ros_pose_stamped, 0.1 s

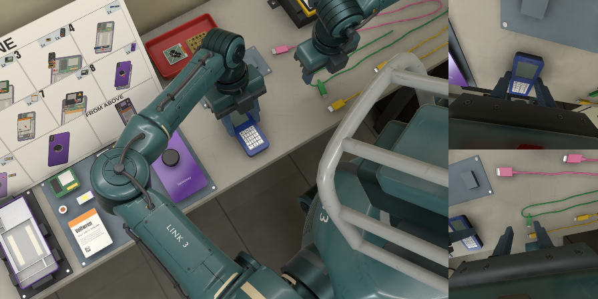R 335 -203 73, 0 0 -100, -22 -98 0, 43. L 371 -31 22, -34 6 -94, -20 -98 1, 49. Base. Camera 92 280 1059, 24 -22 -94, -68 -73 0
right_pose: {position: {x: 0.3353, y: -0.2034, z: 0.0726}, orientation: {x: -0.994, y: 0.109, z: -0.001, w: 0.000}}
right_gripper: {position: 0.0430}
left_pose: {position: {x: 0.3713, y: -0.0315, z: 0.0219}, orientation: {x: -0.979, y: 0.099, z: 0.177, w: 0.012}}
left_gripper: {position: 0.0490}
base: {forward: 0.0000, left: 0.0000, turn_left: 0.000}

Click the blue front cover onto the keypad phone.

right_pose: {position: {x: 0.3362, y: -0.2036, z: 0.0726}, orientation: {x: -0.994, y: 0.109, z: -0.001, w: 0.000}}
left_pose: {position: {x: 0.3705, y: -0.0308, z: 0.0219}, orientation: {x: -0.980, y: 0.098, z: 0.174, w: 0.013}}
left_gripper: {position: 0.0396}
base: {forward: 0.0000, left: 0.0001, turn_left: 0.000}
